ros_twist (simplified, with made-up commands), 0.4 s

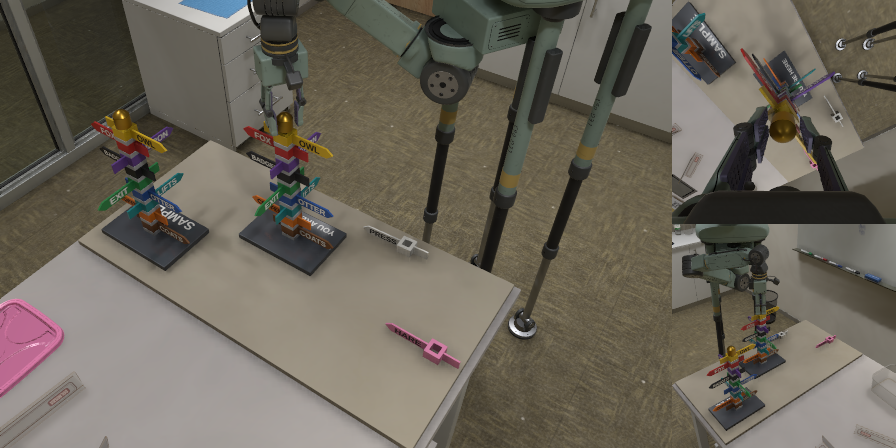R 649 80 1095, 0 0 -100, -100 6 0, 41. Base. Camera 969 994 1802, -29 -63 -72, -91 42 0

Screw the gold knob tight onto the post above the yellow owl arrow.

twist: {linear: {x: 0.000, y: 0.000, z: 0.001}, angular: {x: 0.01, y: 0.00, z: 0.80}}
gripper: {position: 0.041}
cmd_vel: {linear: {x: 0.000, y: 0.000}, angular: {z: 0.000}}
